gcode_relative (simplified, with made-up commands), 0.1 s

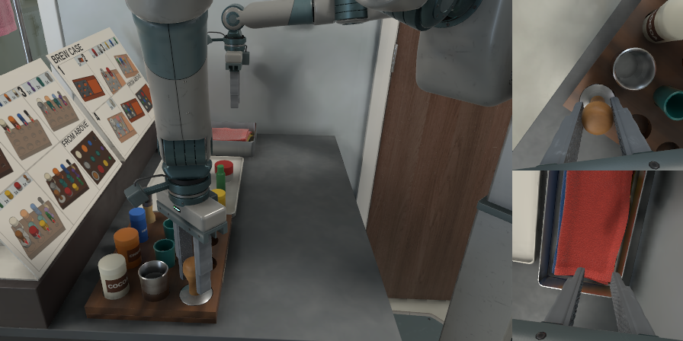R 732 103 143, 0 0 -100, 75 -66 0, 39. L 184 606 66, -1 0 -100, 100 7 -1, 38. Base. Camera -319 894 571, 68 -57 -46, -64 -77 1

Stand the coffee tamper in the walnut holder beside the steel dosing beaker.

T2 G91 G1 X0.0 Y0.0 Z0.0 A0.0 B0.0 C0.0 S53.4
